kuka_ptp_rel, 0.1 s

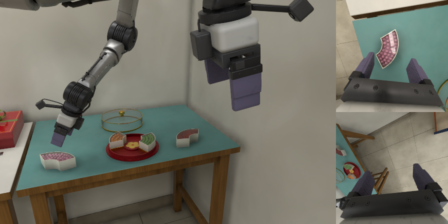R joints 49 21 -61 83 -121 82 -2, 558 -62 1219, 5 26 -96, 79 -60 -12, 94. L joints -25 7 -62 78 8 -55 98, -82 -63 916, -32 -29 -90, -68 74 0, 80. Torso joints 738. Base. Camera 736 -409 1317, -62 70 -35, 74 67 1

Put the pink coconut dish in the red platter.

L: PTP_REL {A1 1.36, A2 -2.13, A3 -0.77, A4 -4.86, A5 0.57, A6 1.21, A7 -1.95}
